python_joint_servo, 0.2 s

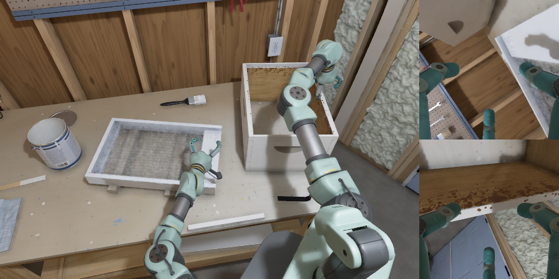R joints 107 35 81 59 53 87 147, 311 -821 287, -3 -39 -92, 4 -92 38, 84, tips 0 -51 147, 43 25 146, -43 25 146. L joints 72 -9 -90 63 -138 13 -154, 588 -333 176, 38 -88 -28, -11 25 -96, 89, tips 0 53 147, 45 -26 146, -45 -26 146. Torso joints 503. Camera 110 250 1080, 41 -52 -75, -81 -59 -3
right.servo_j([1.861, 0.605, 1.418, 1.037, 0.930, 1.520, 2.558])
right.gripper.move(0.084)
right.move_thumb(0.000, -0.051, 0.147)
right.move_index(0.043, 0.025, 0.146)
right.move_middle(-0.043, 0.025, 0.146)
left.servo_j([1.264, -0.150, -1.569, 1.094, -2.415, 0.236, -2.693])
left.gripper.move(0.089)
left.move_thumb(0.000, 0.053, 0.147)
left.move_index(0.045, -0.026, 0.146)
left.move_middle(-0.045, -0.026, 0.146)
torso.move(0.503)

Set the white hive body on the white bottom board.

right.servo_j([1.782, 0.596, 1.498, 1.096, 1.010, 1.433, 2.559])
right.gripper.move(0.085)
right.move_thumb(0.000, -0.051, 0.146)
right.move_index(0.043, 0.025, 0.147)
right.move_middle(-0.043, 0.025, 0.147)
left.servo_j([1.413, -0.180, -1.853, 1.009, -2.094, -0.028, -2.611])
left.move_index(0.046, -0.026, 0.146)
left.move_middle(-0.046, -0.026, 0.146)
torso.move(0.504)
